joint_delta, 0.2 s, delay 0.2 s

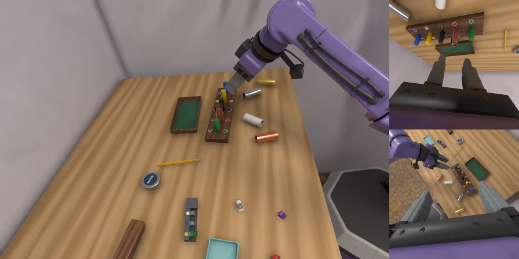R joints 170 -14 -31 101 90 -94 113, 513 -252 416, 40 55 -73, 79 -61 -2, 94. L joints 60 12 128 87 15 97 167, 614 -38 172, 46 -37 -80, 62 78 0, 35. Torso joints 725. Camera 681 490 512, 9 -73 -67, -99 3 -17

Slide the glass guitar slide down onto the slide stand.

R500499500500500500500500 L505506501509503512499500
